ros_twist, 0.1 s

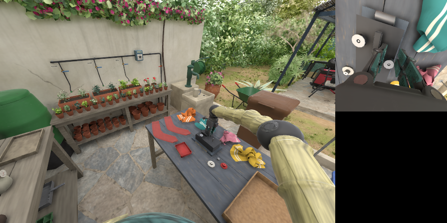R 909 210 105, 0 -1 -100, 95 -31 0, 31. Base. Camera 121 56 809, 65 51 -56, 62 -78 0

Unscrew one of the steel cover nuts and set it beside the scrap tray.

twist: {linear: {x: -0.045, y: -0.184, z: 0.004}, angular: {x: 0.00, y: 0.00, z: 0.00}}
gripper: {position: 0.031}
cmd_vel: {linear: {x: 0.000, y: 0.000}, angular: {z: 0.00}}
